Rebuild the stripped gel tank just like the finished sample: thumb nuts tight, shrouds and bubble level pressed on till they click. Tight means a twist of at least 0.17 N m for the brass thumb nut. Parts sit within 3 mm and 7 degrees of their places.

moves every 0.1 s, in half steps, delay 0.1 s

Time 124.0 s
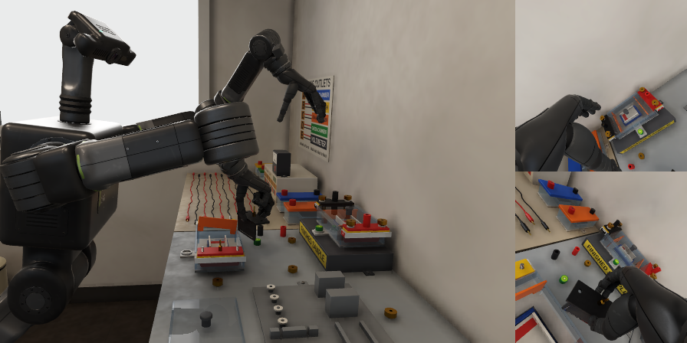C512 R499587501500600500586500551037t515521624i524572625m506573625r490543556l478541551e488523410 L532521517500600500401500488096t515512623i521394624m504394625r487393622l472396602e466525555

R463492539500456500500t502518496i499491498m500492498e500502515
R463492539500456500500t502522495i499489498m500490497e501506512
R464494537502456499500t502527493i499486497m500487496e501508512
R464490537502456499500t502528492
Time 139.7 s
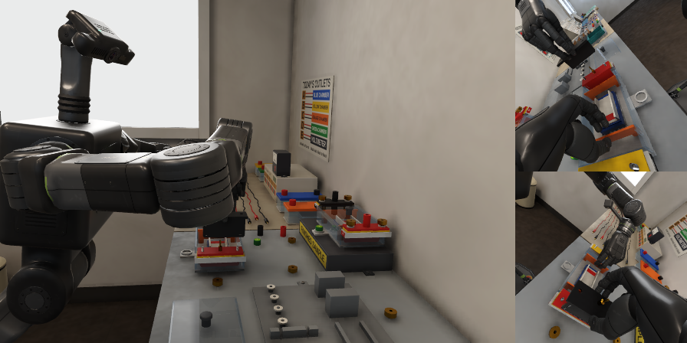C512 R482576473500600499487501599036t514521624i525572625m506573625r490543556l478541551e481535373 L474601520503600493468507595015t515468624i524438626m506438625r490459564l479462557e410563598

R477506614501500502500t502523494m500489496e533484613 L505446555502478501500r500501501l500499501
R477506612 L507448579502468501500
R477506612500500500500 L509450593502462501500
R476508610t502522495i498489498m499490497 L508454599502460501500l500500501
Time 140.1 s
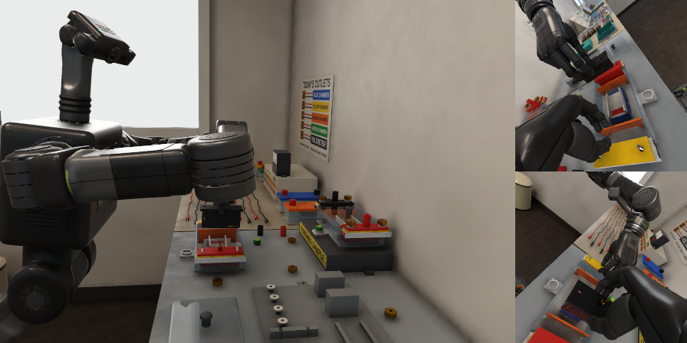C512 R479578495499600499487501599036t514521624i525572625m506573625r490543556l478541551e488532394 L475592529503600495457506590015t515468624i524438626m506438625r490460566l479461559e404556600

R479508612500500500500e502496615 L511456603502460501500
R480508609500500500500e494496616 L511456601502460501500
R481510605500500500500e487500613 L511456601503460503500
R481514590e485508595 L511454601505460503500
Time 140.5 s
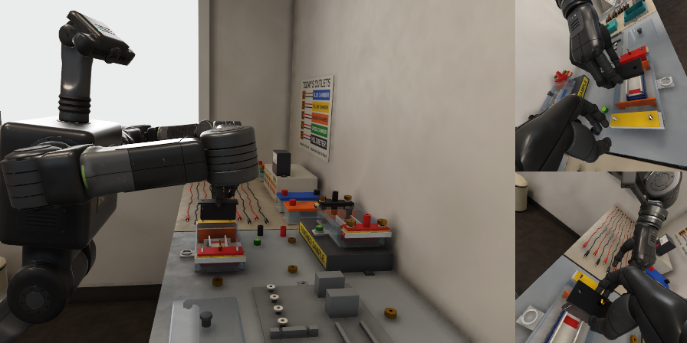C512 R475580517498600498487502599036t514521625i524572625m506573625r490543556l478541551e489532416 L477584549503600496435504576015t515468624i524438626m506438625r490460566l478461560e392546602

R484524571t503521495e486518576 L511454601505460503500
R491530542e490518548 L509456595503462503500
R497534519m500491497 L510458591502464501500
R499526504t501521495 L509464578502468501500
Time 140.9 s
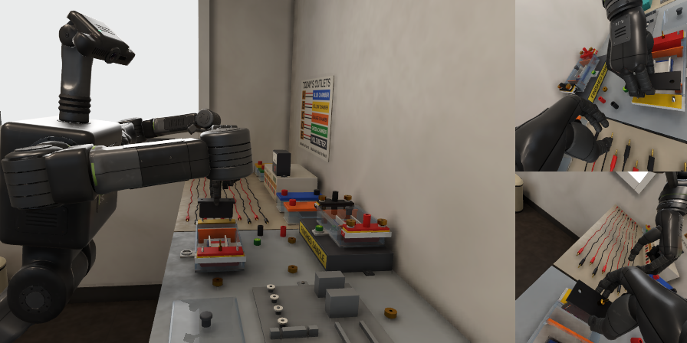C512 R472585532498600497487502599036t515521625i524572625m506572625r490543556l478541551e487535431 L479575569501600499417502556015t515468624i524438626m506438625r490460566l478461560e386540601

L507470562502474501500
L503478543502482501500
R499498496500500500500 L501488520
hold
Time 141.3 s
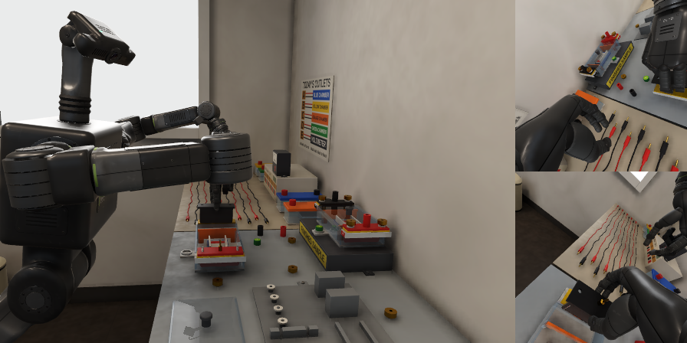C512 R472589532499600498487502599036t515521625i524572625m506573625r490543556l478541551e487536432 L481570582500600500408500540015t515468624i524438626m506438625r490460566l478461560e385539601

hold
hold
hold
hold
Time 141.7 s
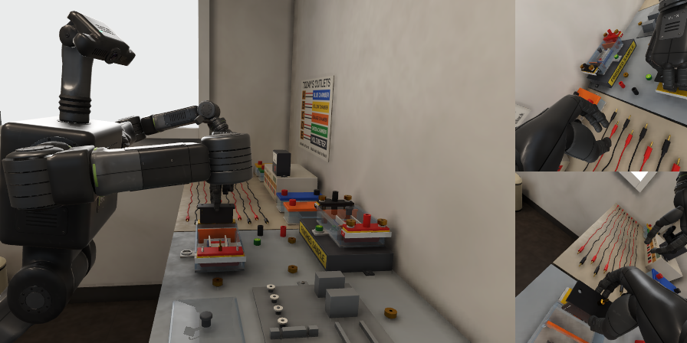C512 R472589532498600498487502599036t515521625i524572625m506573625r490543556l478541551e487537432 L481569583500600500408500539015t515468624i524438626m506438625r490460566l478461560e385539601

R499500496
R498504494
R498514494
R498524499
R498528501
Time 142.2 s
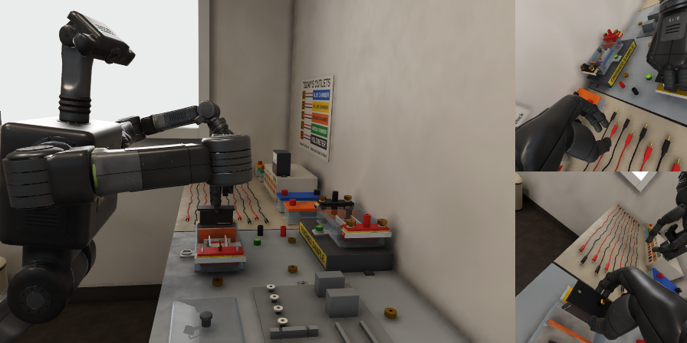C512 R472590532498600498487502599036t515521625i524572625m506573625r490543556l478541551e487537431 L481569583500600500408500539015t515468624i524438626m506438625r490460566l478461560e385539601

R498526501e500528506
R498522499e499532504
R498522499e499532504
R499520498
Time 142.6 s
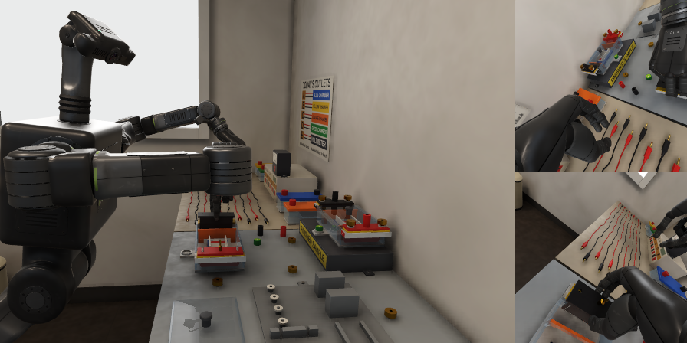C512 R472596532498600498487502599036t515521625i524572625m506573625r490543556l478541551e487542432 L481569583500600500408500539015t515468624i524438626m506438625r490460566l478461560e385539601

R499522498
R499514498
hold
hold
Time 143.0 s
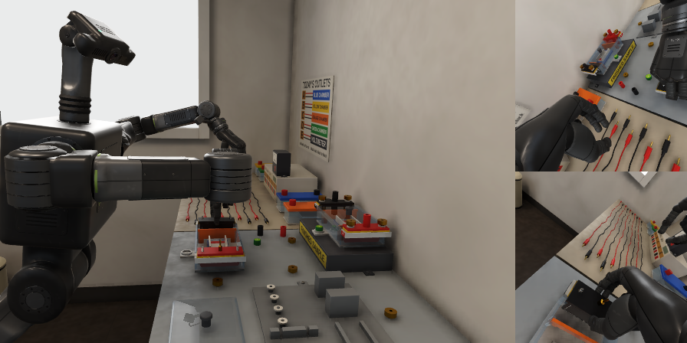C512 R472600532498600498487502599036t515521625i524572625m506573625r490543556l478541551e487546432 L481570583500600500408500539015t515468624i524438626m506438625r490460566l478461560e385539601

hold
Rt501511498i500494499m500495499
Rt499500500i500499500m500499500
Rt500499500i500501500m500501500
Rt500499500i500502500m500502500
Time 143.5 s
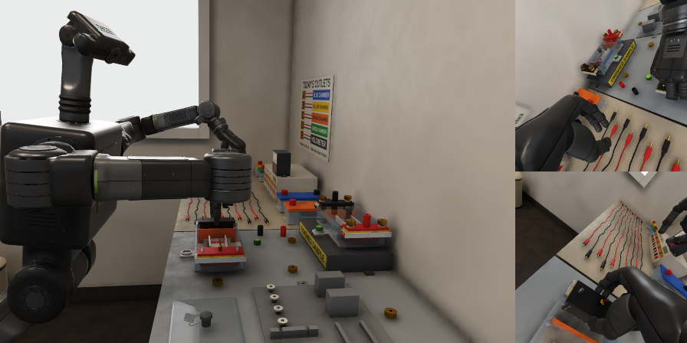C512 R472600532498600498487502599039t514519625i524573625m506573625r490543556l478541551e487546432 L481570583500600500408500539015t515468624i524438626m506438625r490460566l478461560e385539601

Rt500499500i500503500m500503500
Rt500498500i500503500m500503500
Rt500493500i500507500m500507500r500499502l500500502
Rt501494500i500505500m500505500r500498506l500499503
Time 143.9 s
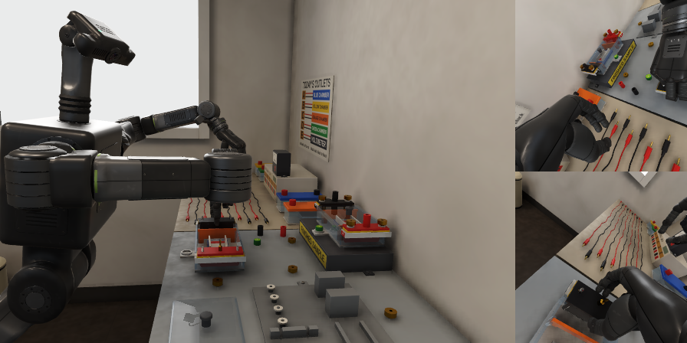C512 R472600532498600498487502599044t514517625i524576625m506576625r490543556l478541551e487546432 L481570583500600500408500539015t515468624i524438626m506438625r490460566l478461560e385539601

Rt501496500r500499505l501498506
Rr500499503l501498505
R498490499r500500502l500500503
R498474499r500500502l500500502
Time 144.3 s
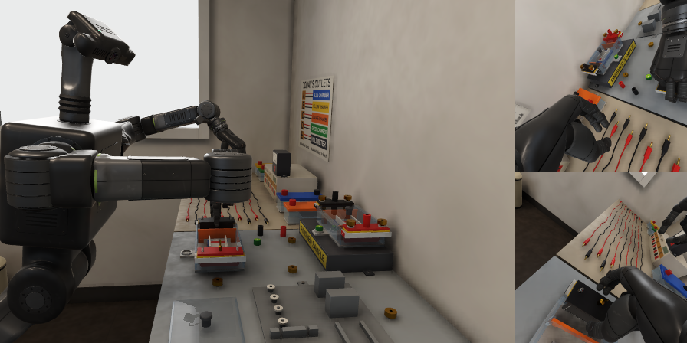C512 R472600532498600498487502599053t515512625i524580625m506581625r490541562l479539557e487546432 L481570583500600500408500539015t515468624i524438626m506438625r490460566l478461560e385539601

R498462499r500500502l500500502
R498456499r500500502
R499466496r500500502
R499478498
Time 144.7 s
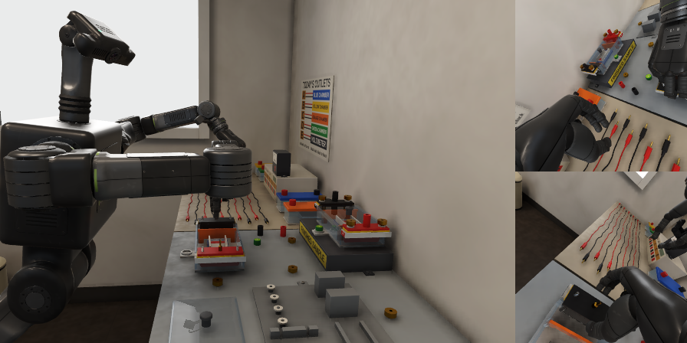C512 R472594532499600498487502599053t515512625i524580625m506581625r490541564l478539559e487543432 L481570583500600500408500539015t515468624i524438626m506438625r490460566l478461560e385539601

Rr500499501
Rr500499501
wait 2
Ri500502501m500499500
Rt500495500i498508501m499490497
Rt500486501i495516501m499471479
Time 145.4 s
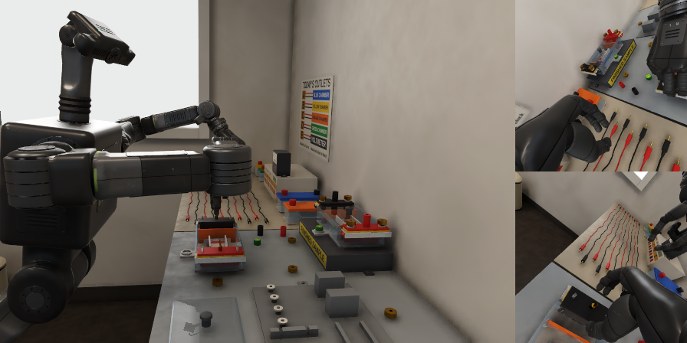C512 R472592532498600498487502599054t515512625i524581626m506581625r490540566l479539559e487542432 L481570583500600500408500539015t515468624i524438626m506438625r490460566l478461560e385539601

Rt500479499i494521498m500465460
Rt500481498i493517497m501475456
Rm501490473
hold
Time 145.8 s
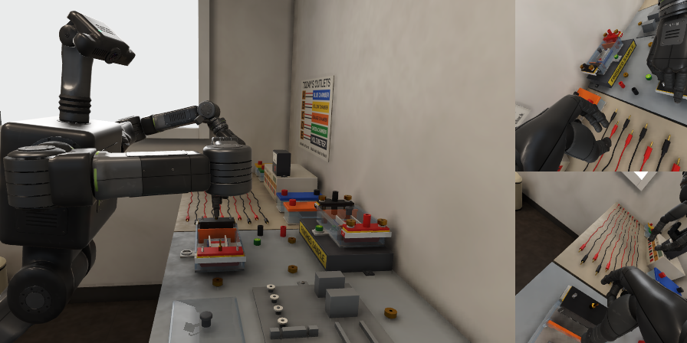C512 R472592532498600498487502599065t515493624i518602625m506545588r490540566l479539559e487542432 L481570583500600500408500539015t515468624i524438626m506438625r490460566l478461560e385539601

Rm500500495
hold
R505494482500502500500t500504501i500495502
R519490455500508500500t500510501i500489502
